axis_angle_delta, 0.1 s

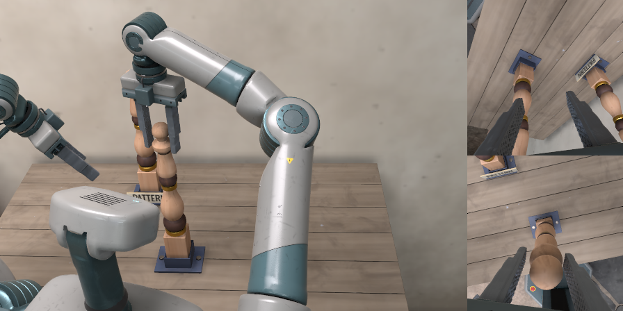R 522 136 365, 0 0 -100, -10 -100 0, 56. L 441 291 331, 41 -29 -87, 59 81 0, 64. Base. Camera -402 -395 1075, 76 30 -58, 33 -94 -5

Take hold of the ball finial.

right position: 0.1 0.0 0.0; rotation: 0.00 0.02 1.00 6.4
left position: 0.0 0.0 0.0; rotation: -0.73 0.24 -0.64 0.1
